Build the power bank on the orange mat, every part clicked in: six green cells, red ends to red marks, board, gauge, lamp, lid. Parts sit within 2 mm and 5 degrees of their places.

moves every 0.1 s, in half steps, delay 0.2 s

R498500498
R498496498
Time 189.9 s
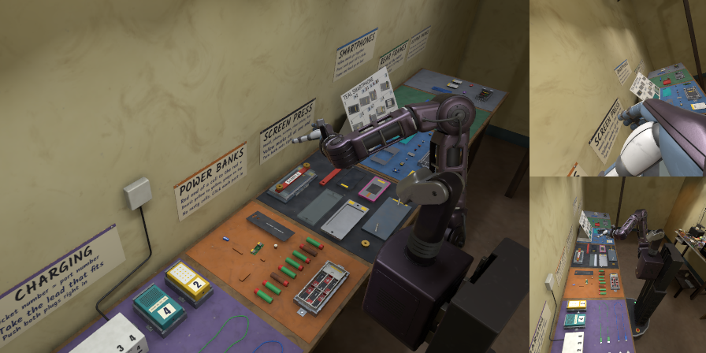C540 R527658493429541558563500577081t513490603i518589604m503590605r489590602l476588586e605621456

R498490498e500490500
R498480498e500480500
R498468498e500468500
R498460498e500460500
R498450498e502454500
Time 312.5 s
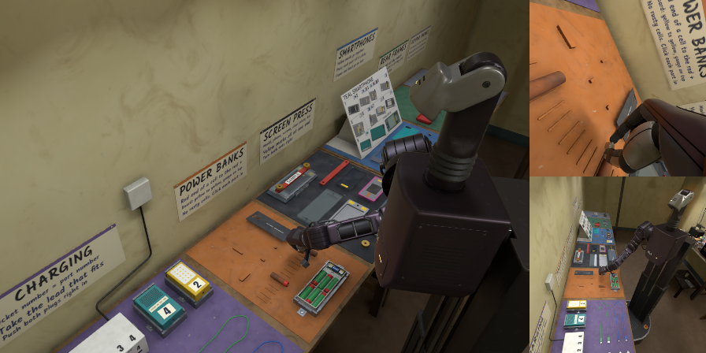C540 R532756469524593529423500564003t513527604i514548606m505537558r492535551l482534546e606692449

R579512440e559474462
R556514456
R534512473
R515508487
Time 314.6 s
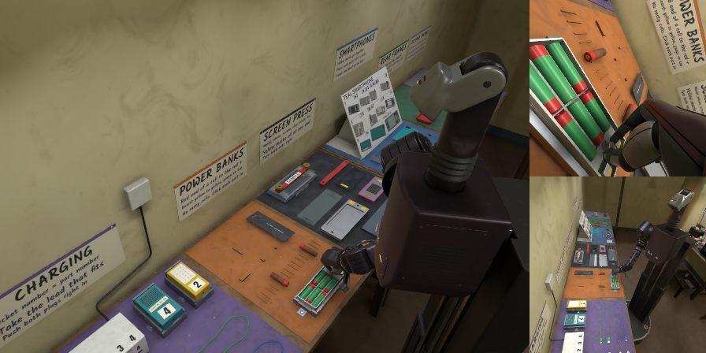C540 R553761454524593528424500565003t513527605i513548606m505537558r492535551l482534546e619687440

hold
hold
hold
Rt501504499i501496499
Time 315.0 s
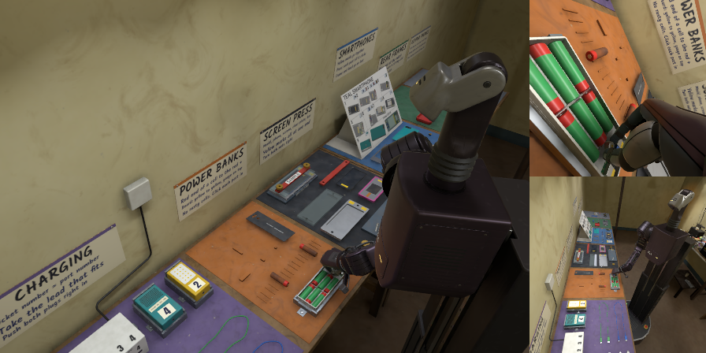C540 R553761454524593528424500565003t513527605i513548606m505537558r492535551l482534546e619687440

Rt500501500i500499500
Rt500499500i500501500
Rt500497500i500503500
Rt500495500i499505500
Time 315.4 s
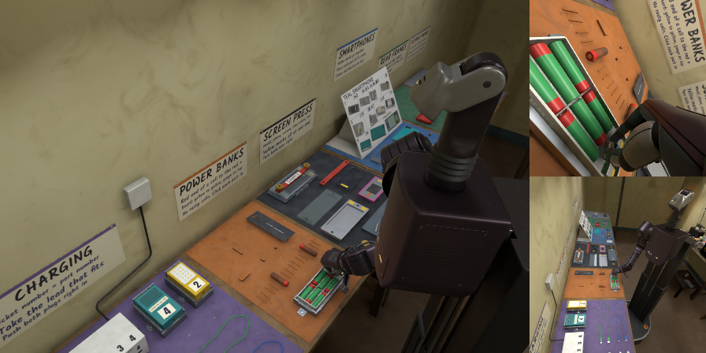C540 R553761454524593528424500565004t513527605i513549606m505537558r492535551l482534546e619687440

Rt500492499i499510499m500500502r500500502l500500501
Rt500495500i499510499m500499503l501499502
Ri500508499
R498498500i500501500m500500502r500500502l501499502
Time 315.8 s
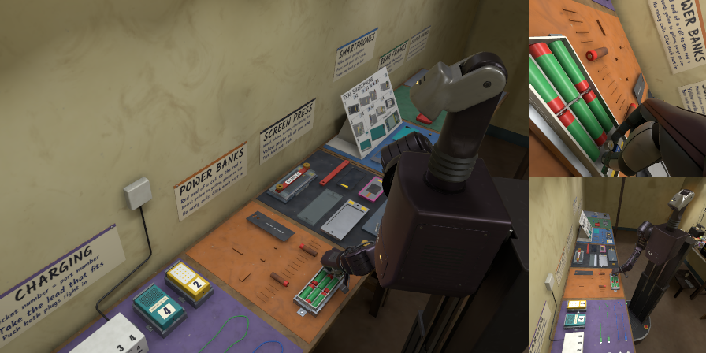C540 R553761454524593528424500565012t513521605i513554606m506537559r492535552l482534547e619687440

R498494500498500502500i500498500m500500502
R498486500494500506500t500502499r500500502
R502476502479500518500i500498500l500500501
R504468504463500531500t500502500
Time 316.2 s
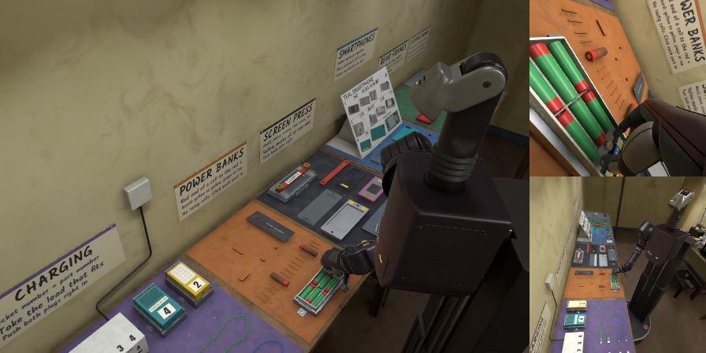C540 R553760455522594526424500565014t513520605i513557605m506536562r492534554l483533549e619686440

R506468504459500535500t500501500r500499501
R504474502466500529500
R500486500481500519500
R498494500491500507500
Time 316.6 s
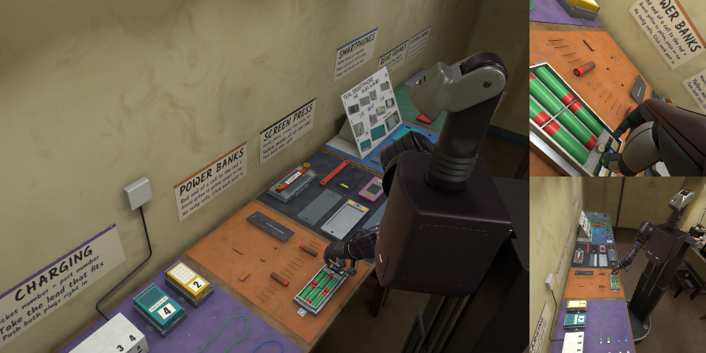C540 R553755455503600504424500565012t513522604i513557605m506536562r492534555l482533550e627676448

hold
hold
hold
R498502498t499504500i500496500
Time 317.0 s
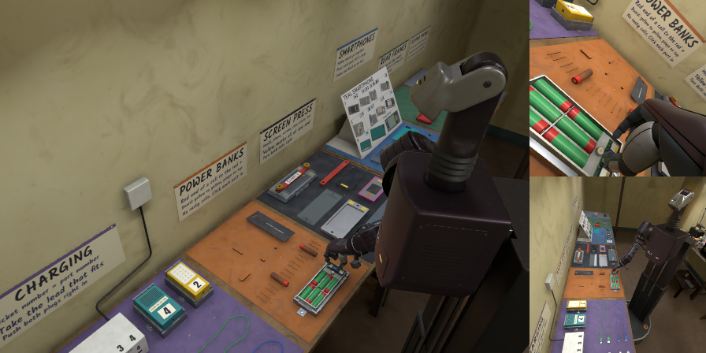C540 R553754455500600500424500565012t513522604i513557605m506536562r492534556l482533550e628674449

R498504498
R498506498t500504500i500495500
R498508498t500504500i500495500
R498510498t500504500i500495500
R498510498i501495500
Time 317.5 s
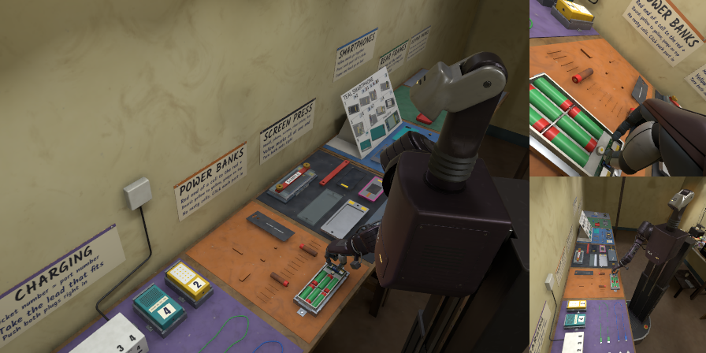C540 R553755455500600500424500565005t512527604i513552605m506536562r492534556l482533550e627675449

R498510500t500504500i501495500
R496510500t500504500i501495500
R496510498t500504500i500495500e494506502
R498512498t500504500e494506500
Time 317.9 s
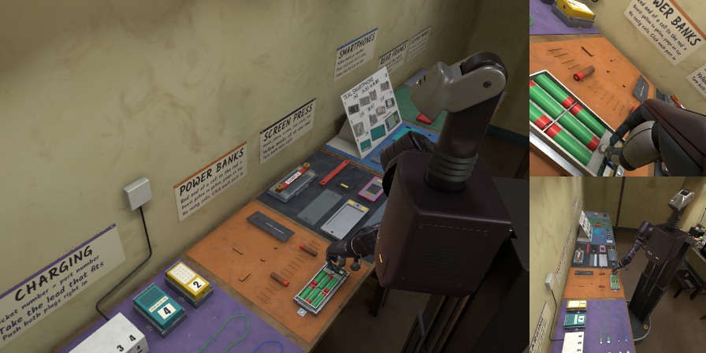C540 R553757455500600500424500565000t513531604i514546606m506536562r492534556l482533550e627676448

R498516498t500504500e494508498
R498520498t500501500i500496499e494510494
R498520498t501505498i501494498m500501499r500500499l500500499e492512493
R498520500t501507497i502492497m500500498r500500498l500500498e494510494
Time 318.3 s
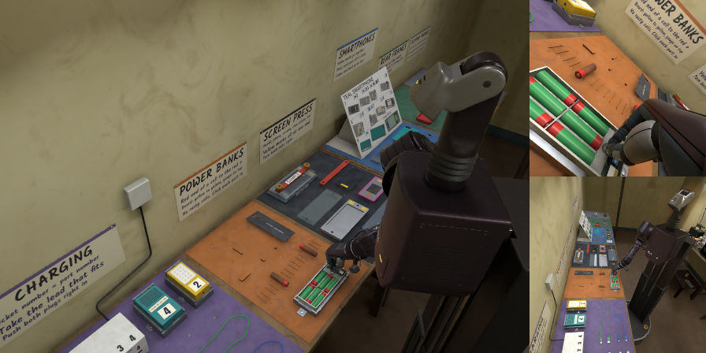C540 R553760455500600500424500565000t512533605i514543605m506536562r492534556l482533550e626677448

Rt501511496i502488496m500500497r500500497e494510496
Rt502513495i503487494l501500498
R500516498500500498500m500500497r500500498l501501498
R500508500m500500497r500500498
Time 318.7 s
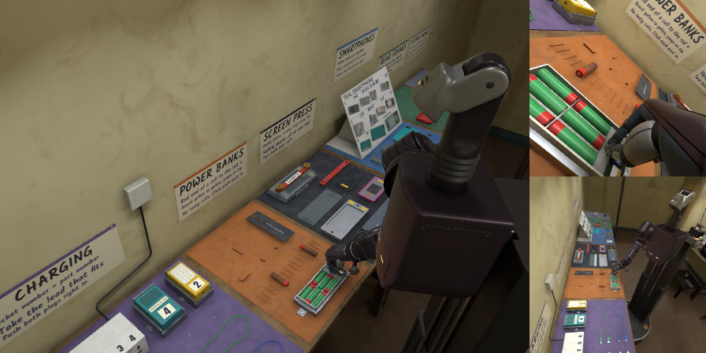C540 R553761454499600500424500565000t512533604i514541605m506536559r492534553l482533548e625678447

R500490498t502513496r500500498l500500498
R500470498m500500497r500500498l500500498
R500456498t501510497i501492497r500500498
R500458498t502509498i500497499m500501498r499501498l500501499e511476517
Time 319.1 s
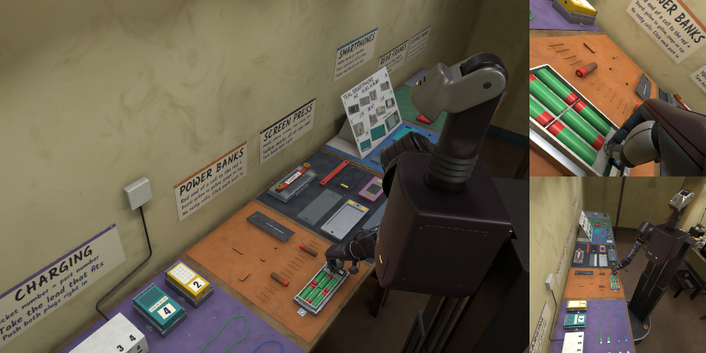C540 R553760455500600500424500565000t511532604i515539604m506536557r492533551l483533546e626678448

R498474498t502509498i500498500m500501501r499501500l500501500e505484512
Rt502508498m500500503r499501501l500500502e501492508
Rt502508498r500500502
Rt502506498i501497499m500500503r500500502
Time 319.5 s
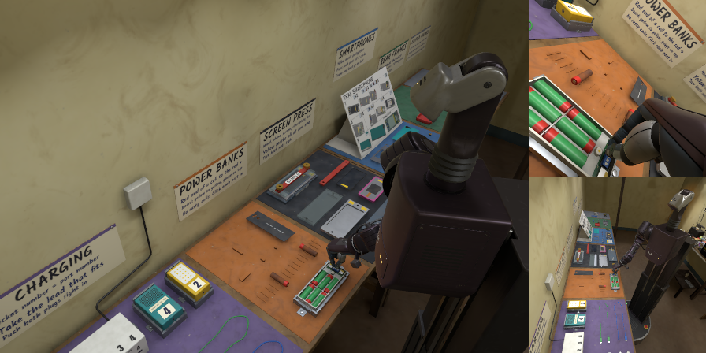C540 R553753455500600500424500565000t511533605i514541605m506537555r492534550l482534545e628674450

Rt501505499i500498500r500500502l500500502
Rt501503499i500499500m500500502
R489502509498510500500t501497500i499506501m500500502r500500502
R476504526496522502500t501483501i499519502m500500503l500500501
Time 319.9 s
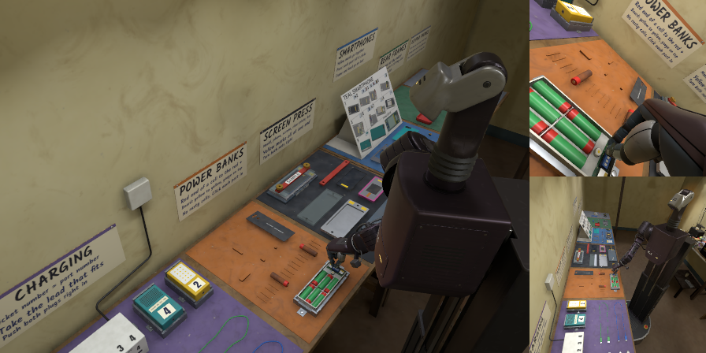C540 R553753455500600500424500565000t511533605i514542605m506537559r492534552l482534547e628673450

R454506553492542503500t501473500i498529500r500500502l500500501
R434510579489560507500t500474499i499528499m500500502r500500502l500500501
R418512598487576509500t500483499e422572498
R411514608487584513500e404578495
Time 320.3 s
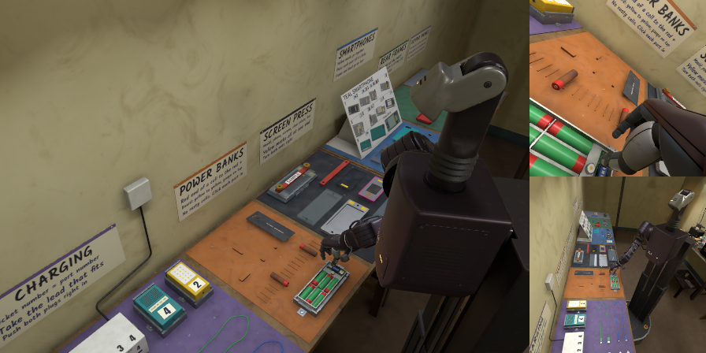C540 R548754461498600497437502577022t512516606i513563607m506537562r492534554l482534549e625677450

R409512607489586513500e388576491
R409514609491588515500e373572488
R409514607495588518500e358562491
R411514608497588518500
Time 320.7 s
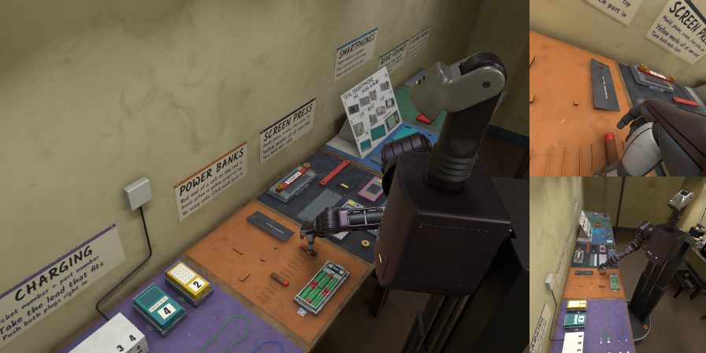C540 R531757481486599492486506599040t512504605i512575605m506537562r492534555l482534549e608691449

R414514604499586518500
R416512598501582516500
R432510577503566512500
R452506554503548508500
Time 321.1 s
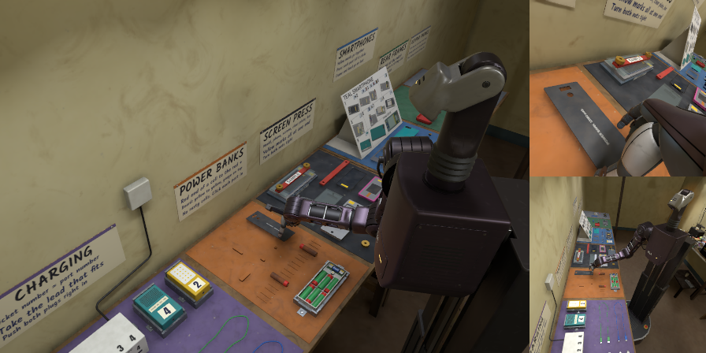C540 R512760504471596502546512588040t512504605i512575605m506537562r492534555l482534549e572701448

R476502528504526504500
R493498512
hold
hold
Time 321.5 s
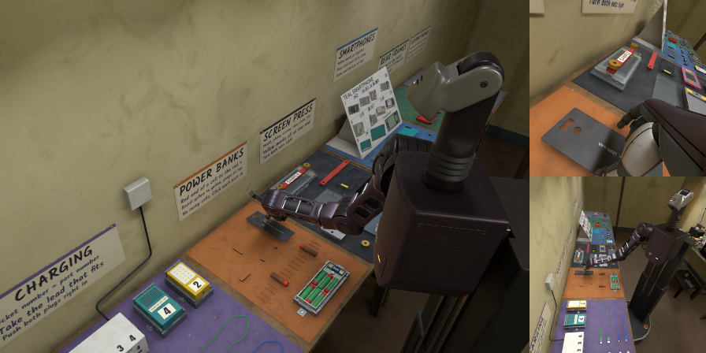C540 R505761512469594510564514576040t512504605i512575605m506537562r492534555l482534549e558698450

hold
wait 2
R502498498
hold
hold
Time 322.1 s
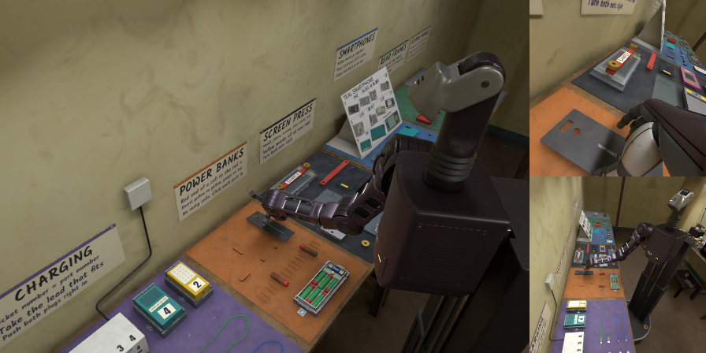C540 R505761512469594510564513576040t512504605i512575605m506537562r492534555l482534549e558698451

hold
R500502498
R500506498
R500510498
R500512496502502500500
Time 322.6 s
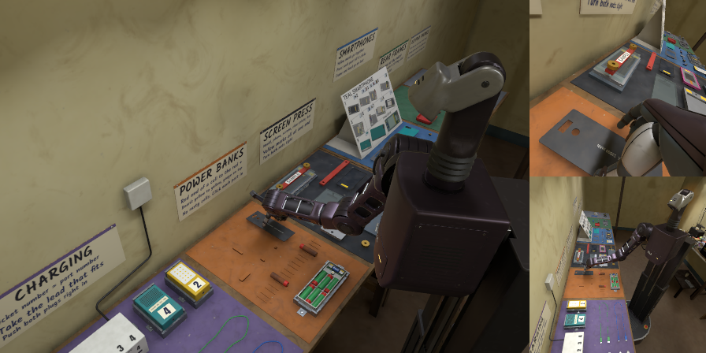C540 R506761512469594510564513576040t512504605i512575605m506537562r492534555l482534549e558698451

R500518496
R500520498
R500518500
R502514498
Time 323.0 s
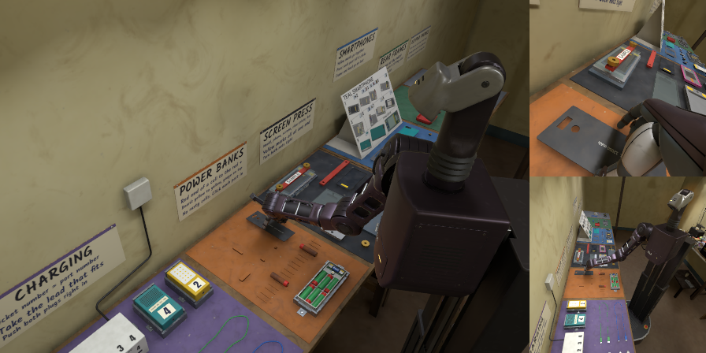C540 R506765512469594511564513575040t512504605i512575605m506537562r492534555l482534549e556698450

hold
hold
R500504498
Ri500499500
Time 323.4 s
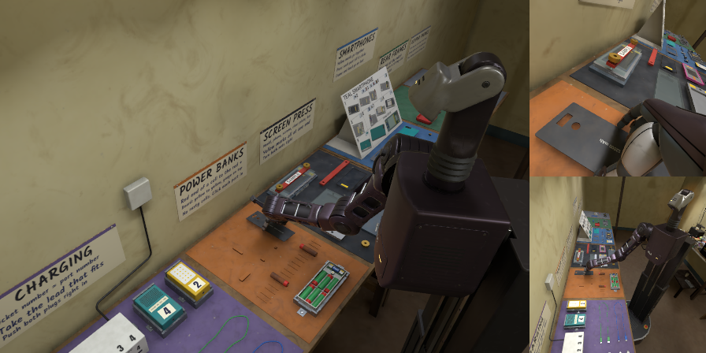C540 R506766512468594511564513576041t513503605i513576605m506537562r492534555l482534549e556698450

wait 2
Rt499511500l501499501
Rt499506500i500492500
Rt499507500i500491500m500500498r500500498l501500499
Rt500508500i500489500m500500497l500500498
Rt500510500i500489500
Rt500512500i501488500m500500497r500500498l500500498
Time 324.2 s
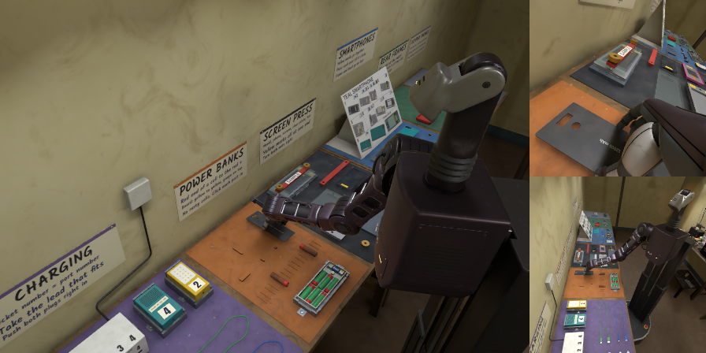C540 R506766512468594511564512576037t513505605i513571605m506537561r492534554l482533549e555698450

Rt500512499i501488499m500500497r500500498
Rt500513499i501487499r500500498l501500498
Rt500514499i501486499m500500497r500500498
Rt500515499i501484498r500500498l500501498
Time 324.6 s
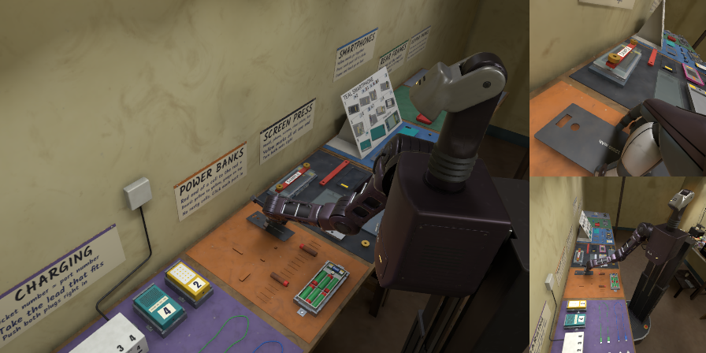C540 R506766512468594511564512576034t514507605i513570605m506537558r492534552l482533547e556698451

Rt500517499i501483498m500500498r500500498
Rt500518498i501482497m500501498r500500498l500501498
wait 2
R498498496m500500499r500501499l500501499
R498488496
R498474498
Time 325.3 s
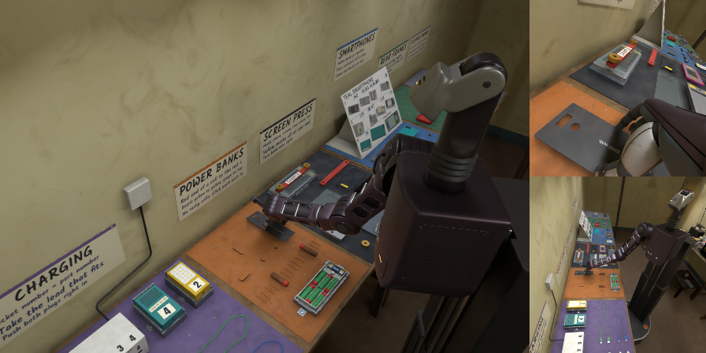C540 R506766512468594511564512576035t514507605i513570605m506538554r492534549l482534544e556698451

R500460498
R502454498r500501499
R500452498e517500507
R500458498
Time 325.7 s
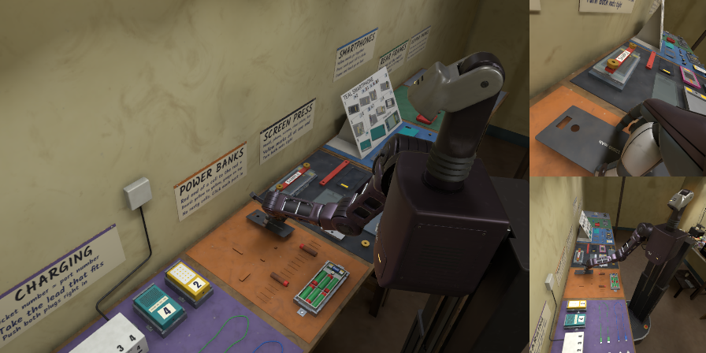C540 R506761512469594511564512575034t514507605i513570605m506538553r492535548l482535543e557699450

R500468498
R500482498
R500490498
hold
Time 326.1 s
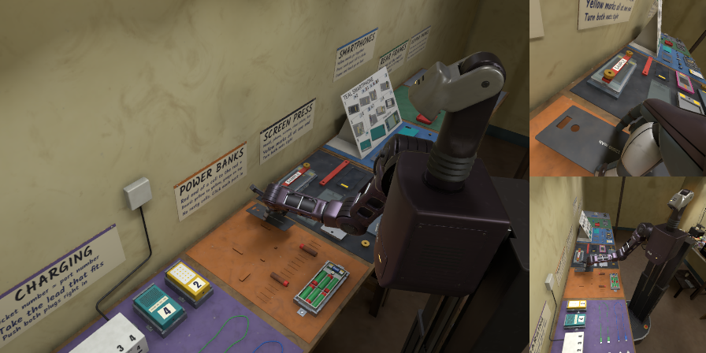C540 R506754512469594511564513576034t514507605i513570605m506538553r492536547l482535543e560699451

hold
hold
R505500492500486500500
R509500483500470500500
R518500471502444500500
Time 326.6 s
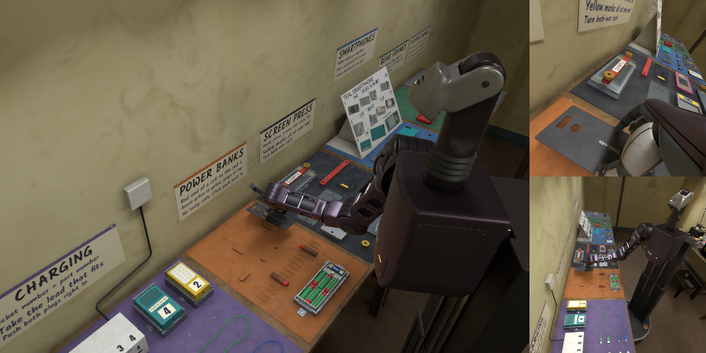C540 R506753512469594511564513576034t514507605i513570605m506538553r492536547l482535543e561699451

R523498464502426500500
R525498460502412500500e616484527
R525498456502410500500e613468541
R523500456502410502500e602454552
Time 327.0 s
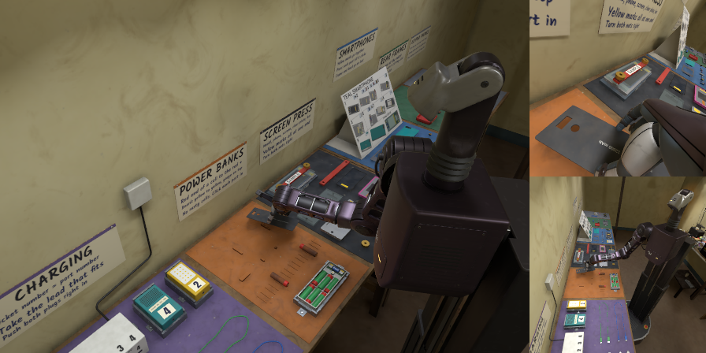C540 R509753506467594500532512594034t514507605i513570605m506538553r492536547l482535543e579699452

R524500454502408502500e590440561
R523498456502408502500e573426574
R523498456502408502500e550412586
R521500456500408502500
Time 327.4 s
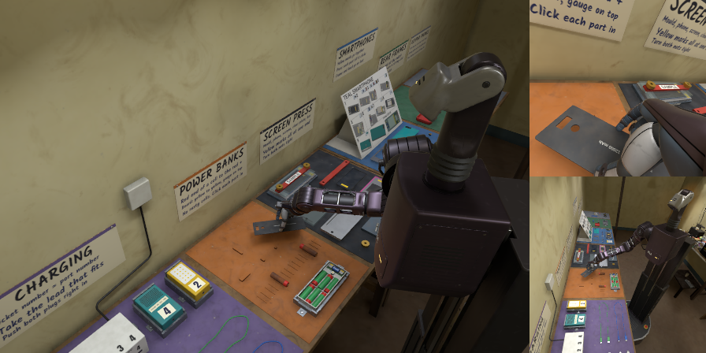C540 R514753497472594483473510596034t514507605i513570605m506538553r492536547l482535543e596689463

R519500455500410504500
R517500463498424502500
R514498471498440502500
R510498477500450502500
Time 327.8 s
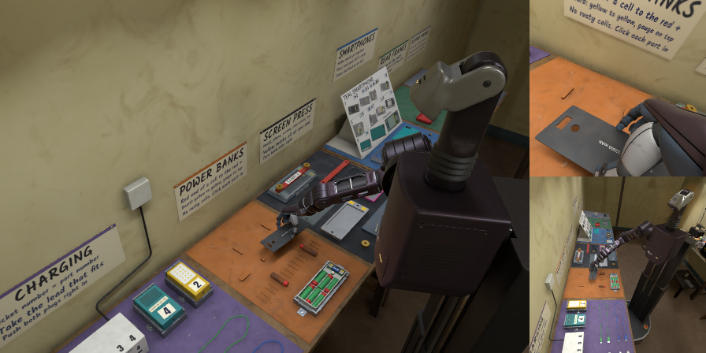C540 R518753488485594470424508565034t514507605i513570605m506538553r492536547l482535543e597671480

R508498477500454502500
R510498481500458500500
R511496485500462500500
R513494485500464500500
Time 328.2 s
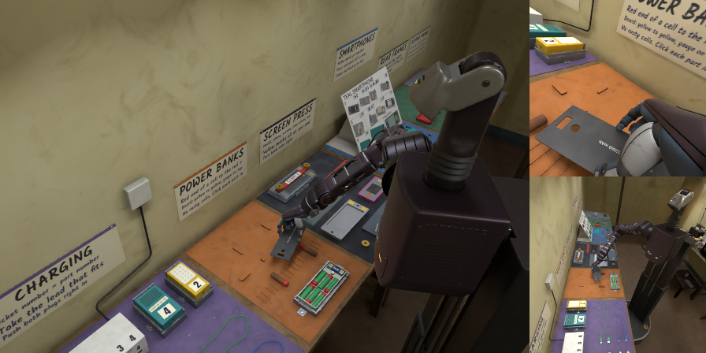C540 R521754483494594466407507536034t514507605i513570605m506538553r492536547l482535543e585658491

R514496479500464500500
R516500473500458500500e469488506
R517500463498440500500e464496503
R522502454498422500500e454498502
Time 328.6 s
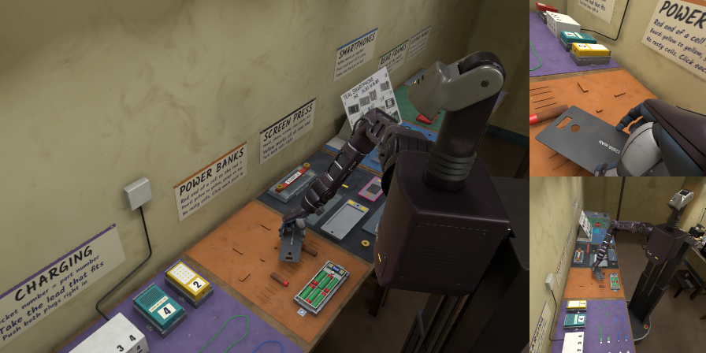C540 R522753482501594466402506516034t514507605i513570605m506538553r492536547l482535543e577653494

R522500450498410500500e450500500
R522500450498408500500
R524500450498408500500
R524502450498408500500
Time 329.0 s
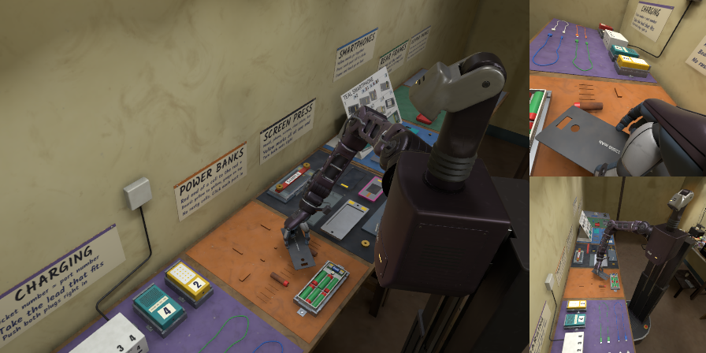C540 R526753474515594469404505471034t514507605i513570605m506538553r492536547l482535543e569652494

R524500450498408500500
R522500448496408500500
R522500446496408500500
R522500446496408500500
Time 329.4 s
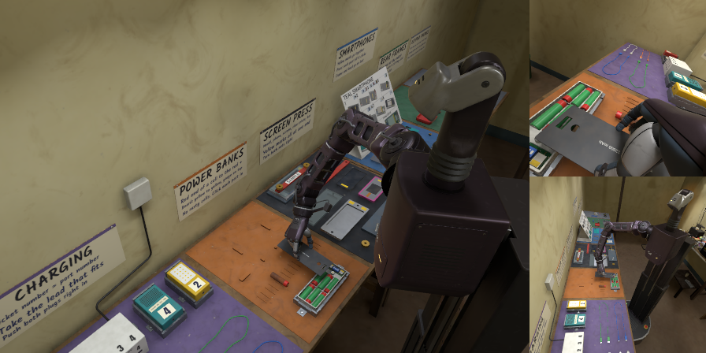C540 R532753465531593483443504418034t514507605i513570605m506538553r492536547l482535543e558654492

R524498448498410500500
R524498448498408498500
R526498448498408498500
R526500448498408498500e440520465
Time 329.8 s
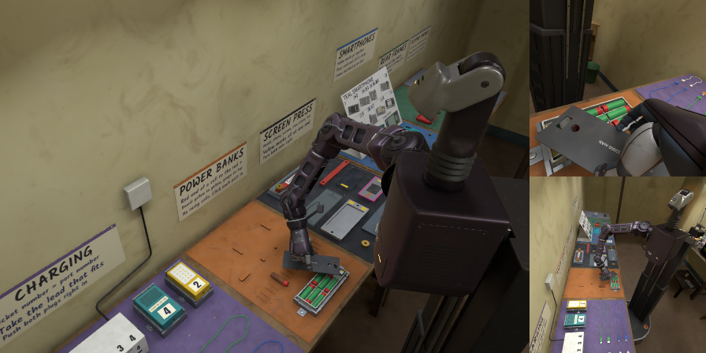C540 R537753456536593502500502400034t514507605i513570605m506538553r492536547l482535543e546655488

R528502448498410498500e449528462
R526504452498418498500e459534461
R519504461500434498500e469530465
R514504473500456498500
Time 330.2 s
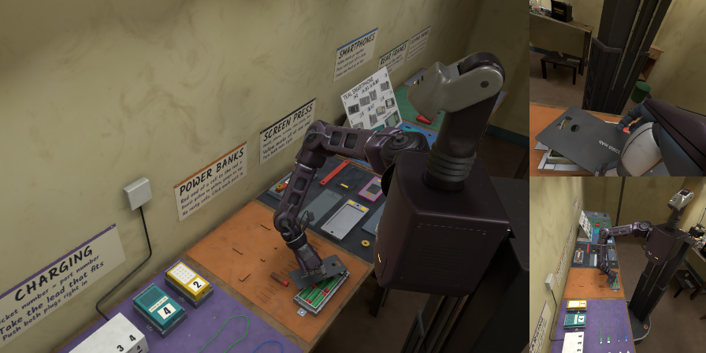C540 R541753448531593519550501414034t514507605i513570605m506538553r492536547l482535543e538658483

R507502487500478498500
R502500494500492500500
hold
hold
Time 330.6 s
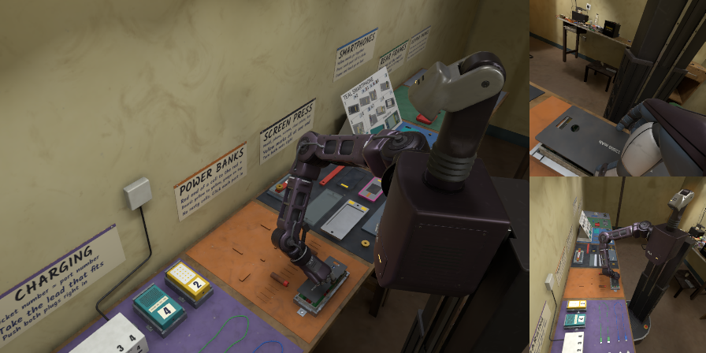C540 R544754443524593529576500435034t514507605i513570605m506538553r492536547l482535543e533662478

R502504498500500498500
R502512496
R502520496
R502524496
